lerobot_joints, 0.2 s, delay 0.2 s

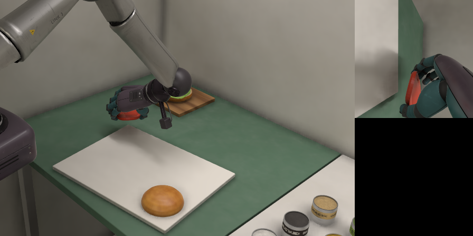R joints 7 67 -18 80 -113 -81 -23, 563 -1 914, 45 44 -77, -65 76 5, 61, tips 15 8 124, 21 84 125, 4 85 125, -12 79 122, -28 81 109. Torso joints 802. Base. Camera -470 -823 1653, 74 47 -49, 55 -83 4
{"j1.pos": 7.4, "j2.pos": 66.8, "j3.pos": -18.1, "j4.pos": 79.8, "j5.pos": -112.9, "j6.pos": -81.4, "j7.pos": -22.6, "grip.pos": 64, "thumb_x.pos": 15.4, "thumb_y.pos": 8.4, "thumb_z.pos": 124.2, "index_x.pos": 20.9, "index_y.pos": 83.6, "index_z.pos": 125.1, "middle_x.pos": 4.0, "middle_y.pos": 85.4, "middle_z.pos": 125.4, "ring_x.pos": -12.5, "ring_y.pos": 78.9, "ring_z.pos": 122.0, "little_x.pos": -27.5, "little_y.pos": 80.7, "little_z.pos": 109.0, "t1.pos": 802.3, "forward.pos": 0.0, "left.pos": 0.0, "turn_left.pos": 0.0}

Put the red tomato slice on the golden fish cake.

{"j1.pos": 7.3, "j2.pos": 65.9, "j3.pos": -18.3, "j4.pos": 80.3, "j5.pos": -113.1, "j6.pos": -81.7, "j7.pos": -22.2, "grip.pos": 47, "thumb_x.pos": 15.4, "thumb_y.pos": 13.4, "thumb_z.pos": 124.2, "index_x.pos": 20.5, "index_y.pos": 80.7, "index_z.pos": 125.0, "middle_x.pos": 4.0, "middle_y.pos": 83.0, "middle_z.pos": 125.3, "ring_x.pos": -12.5, "ring_y.pos": 78.6, "ring_z.pos": 121.9, "little_x.pos": -27.5, "little_y.pos": 79.7, "little_z.pos": 108.9, "t1.pos": 802.3, "forward.pos": -0.1, "left.pos": 0.0, "turn_left.pos": 0.0}
